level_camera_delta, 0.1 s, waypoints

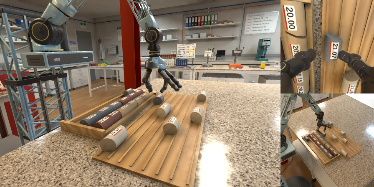R 83 209 841, 4 100 -2, 90 -4 -42, 44, tips 0 -35 176, 30 125 157, 0 33 178, -30 123 159. Base. Camera 301, -1 27 96, 100 3 0

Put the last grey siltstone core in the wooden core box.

R513502488500500499499t500500500i500500500m500499500r500503497 B500500500
